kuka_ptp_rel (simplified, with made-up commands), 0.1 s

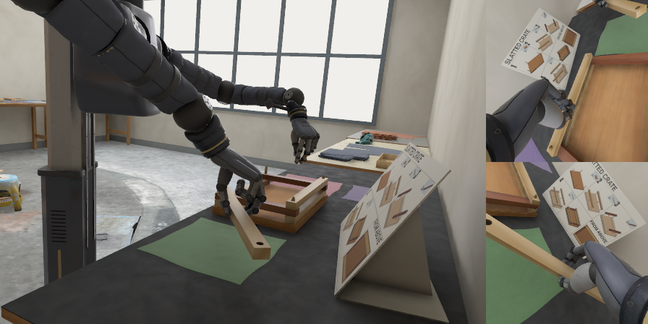R joints 20 97 -59 137 23 -37 69, 355 -337 925, -1 0 -100, 99 15 -1, 23, tips 15 28 124, 24 65 125, 6 66 125, -10 43 56, -22 42 51. L joints 67 37 -73 85 90 -59 -32, 575 96 962, -1 0 -100, -31 95 0, 0, tips 15 -39 122, 24 -49 125, 6 -49 125, -10 -43 57, -22 -41 52. Torso joints 761. Base. Camera 304 -1036 1160, 8 98 -19, 100 -6 8

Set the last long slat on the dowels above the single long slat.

R: PTP_REL {A1 -0.47, A2 -1.69, A3 2.02, A4 0.06, A5 5.20, A6 1.03, A7 -9.46}
R: GRIP(8.4)
L: SET_little({little_x 0.4, little_y 0.6, little_z 1.1})
